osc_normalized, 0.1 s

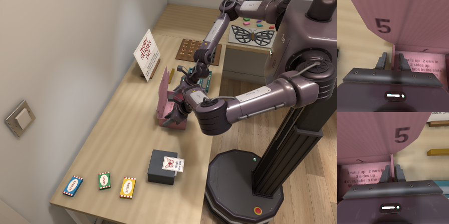R 529 -139 55, 60 0 -80, 1 -100 0, 18. L 532 70 54, 60 0 -80, 0 -100 0, 35. Base. Camera 394 814 939, 12 -67 -74, -98 -20 2

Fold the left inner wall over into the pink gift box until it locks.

[-0.046, -0.002, 0.131, -0.030, 0.031, 0.126, 0.45, -0.003, 0.056, 0.163, -0.003, 0.026, -0.001, 0.29, 0.000, 0.000, 0.000]
